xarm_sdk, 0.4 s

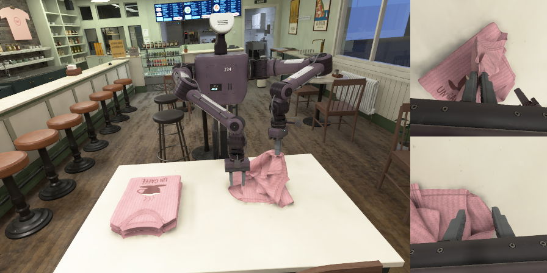R 516 59 88, 10 0 -99, 7 -100 0, 43. L 446 253 211, 14 1 -99, 80 -59 10, 6. Base. Camera 1416 6 752, -90 -8 -42, -6 100 -7
right.set_servo_cartesian([515.6, 59.2, 88.1, 179.9, -6.0, 3.8])
right.set_gripper_position(335)
left.set_servo_cartesian([445.9, 253.2, 211.5, 174.0, -5.3, 54.2])
left.set_gripper_position(48)
base.move(0.0, 0.0, 0.0)

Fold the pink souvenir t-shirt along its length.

right.set_servo_cartesian([514.9, 60.0, 84.5, 180.0, -6.1, 3.8])
left.set_servo_cartesian([446.0, 252.8, 211.7, 174.0, -5.3, 54.3])
left.set_gripper_position(33)
base.move(0.0, -0.1, 0.0)
